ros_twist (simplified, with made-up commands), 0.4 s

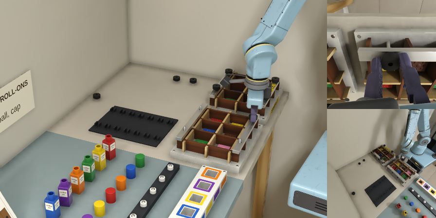R 364 33 81, 0 -1 -100, -35 94 0, 23. Camera -123 1366 855, 45 -75 -48, -86 -52 1

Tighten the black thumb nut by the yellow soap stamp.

twist: {linear: {x: -0.015, y: 0.001, z: -0.005}, angular: {x: 0.02, y: 0.00, z: -1.40}}
gripper: {position: 0.000}
